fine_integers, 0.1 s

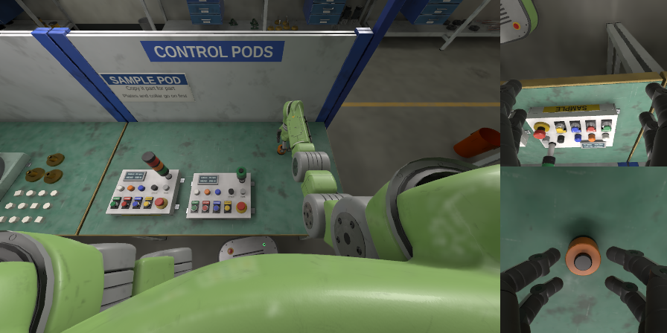R 599 -288 69, 0 0 -100, -100 0 0, 48, tips 18 -32 147, 18 32 147, -18 32 147, -18 -32 147. L 151 576 184, 31 -9 -95, 28 96 0, 126, tips 18 74 147, 18 -74 147, -18 -74 147, -18 74 147. Base. Head -10 62. Camera 96 -10 838, 46 -8 -88, -18 -98 0
59865,-28824,6916,-22179,22227,-3,4828,1837,-3203,14707,1842,3224,14687,-1842,3224,14663,-1842,-3216,14660,15112,57581,18375,3933,27858,-657,12610,1842,7401,14657,1842,-7408,14653,-1842,-7408,14654,-1842,7407,14654,0,0,0,-1759,10822

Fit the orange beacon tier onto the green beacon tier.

59849,-28845,6056,-22177,22227,-11,4825,1833,-3201,14711,1842,3219,14693,-1842,3219,14669,-1842,-3232,14680,15119,57565,18375,3931,27845,-660,12610,1842,7401,14656,1842,-7410,14652,-1842,-7410,14652,-1842,7409,14653,1,2,0,-1755,10821
